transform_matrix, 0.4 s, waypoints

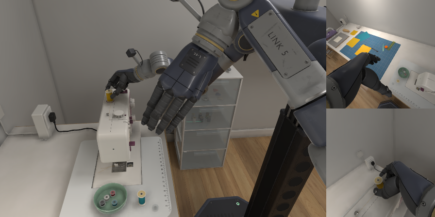R 626 -167 319, 65 31 -69, 43 -90 0, 26, tips 15 18 125, 15 75 125, 6 44 74, -10 40 66, -21 39 60. L 458 255 518, 21 -36 -91, -60 -78 17, 96, tips 15 12 123, 21 -106 124, 4 -106 125, -13 -107 122, -28 -104 102. Camera 505 656 770, -9 -83 -55, -99 10 1
right matrix: 0.622 0.435 0.651 0.626 0.304 -0.901 0.311 -0.167 0.721 0.004 -0.692 0.319; gripper: 0.026; thumb: 0.015 0.018 0.125; index: 0.015 0.075 0.125; middle: 0.006 0.044 0.074; ring: -0.010 0.040 0.066; little: -0.021 0.039 0.060
left matrix: 0.772 -0.598 0.214 0.458 -0.506 -0.783 -0.361 0.255 0.384 0.170 -0.908 0.518; gripper: 0.096; thumb: 0.015 0.012 0.123; index: 0.021 -0.106 0.124; middle: 0.004 -0.106 0.125; ring: -0.013 -0.107 0.122; little: -0.028 -0.104 0.102

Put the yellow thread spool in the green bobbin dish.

right matrix: 0.623 0.435 0.651 0.626 0.303 -0.901 0.311 -0.167 0.721 0.004 -0.693 0.318; gripper: 0.015; thumb: 0.015 0.027 0.125; index: 0.014 0.067 0.126; middle: 0.006 0.044 0.075; ring: -0.010 0.040 0.065
left matrix: 0.772 -0.598 0.215 0.459 -0.506 -0.783 -0.361 0.255 0.384 0.170 -0.908 0.518
